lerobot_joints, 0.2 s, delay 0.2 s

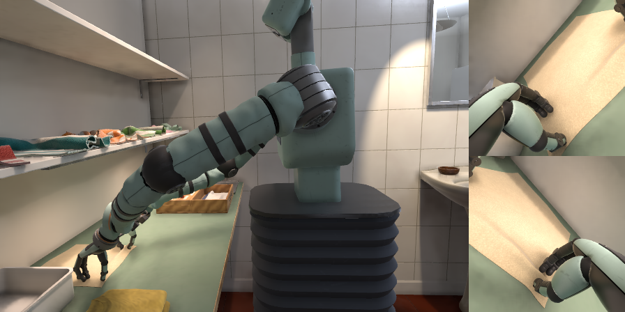R joints 46 7 -39 49 21 -60 64, 594 -68 11, 2 0 -100, 100 -2 2, 14, tips 14 30 102, 17 53 104, 4 59 104. L joints 65 26 -91 56 49 -44 87, 597 122 13, 1 0 -100, -100 3 -1, 36, tips 12 -14 105, 18 -61 105, 4 -63 105. Torso joints 342. Base. Camera 125 829 438, 10 -99 -14, -100 -9 -4
{"right_j1.pos": 46.1, "right_j2.pos": 6.9, "right_j3.pos": -38.7, "right_j4.pos": 49.1, "right_j5.pos": 21.5, "right_j6.pos": -59.9, "right_j7.pos": 64.3, "right_grip.pos": 17, "right_thumb_x.pos": 13.6, "right_thumb_y.pos": 29.5, "right_thumb_z.pos": 102.2, "right_index_x.pos": 17.1, "right_index_y.pos": 52.8, "right_index_z.pos": 104.0, "right_middle_x.pos": 3.6, "right_middle_y.pos": 58.7, "right_middle_z.pos": 104.4, "left_j1.pos": 64.8, "left_j2.pos": 25.8, "left_j3.pos": -90.6, "left_j4.pos": 55.9, "left_j5.pos": 49.4, "left_j6.pos": -44.5, "left_j7.pos": 86.8, "left_grip.pos": 44, "left_thumb_x.pos": 12.0, "left_thumb_y.pos": -14.0, "left_thumb_z.pos": 104.6, "left_index_x.pos": 17.6, "left_index_y.pos": -61.1, "left_index_z.pos": 105.4, "left_middle_x.pos": 3.7, "left_middle_y.pos": -63.3, "left_middle_z.pos": 105.0, "t1.pos": 341.5, "forward.pos": 0.0, "left.pos": 0.0, "turn_left.pos": 0.0}

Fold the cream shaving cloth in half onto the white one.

{"right_j1.pos": 46.4, "right_j2.pos": 6.8, "right_j3.pos": -38.7, "right_j4.pos": 48.7, "right_j5.pos": 21.5, "right_j6.pos": -59.8, "right_j7.pos": 64.2, "right_grip.pos": 46, "right_thumb_x.pos": 12.2, "right_thumb_y.pos": 13.1, "right_thumb_z.pos": 104.8, "right_index_x.pos": 17.7, "right_index_y.pos": 64.8, "right_index_z.pos": 105.6, "right_middle_x.pos": 3.6, "right_middle_y.pos": 62.4, "right_middle_z.pos": 105.6, "left_j1.pos": 64.6, "left_j2.pos": 25.5, "left_j3.pos": -90.7, "left_j4.pos": 55.3, "left_j5.pos": 49.1, "left_j6.pos": -44.0, "left_j7.pos": 86.7, "left_grip.pos": 40, "left_thumb_x.pos": 12.3, "left_thumb_y.pos": -15.3, "left_thumb_z.pos": 104.7, "left_index_x.pos": 17.6, "left_index_y.pos": -61.4, "left_index_z.pos": 105.6, "left_middle_x.pos": 3.8, "left_middle_y.pos": -62.3, "left_middle_z.pos": 105.3, "t1.pos": 341.2, "forward.pos": -0.1, "left.pos": 0.0, "turn_left.pos": 0.0}
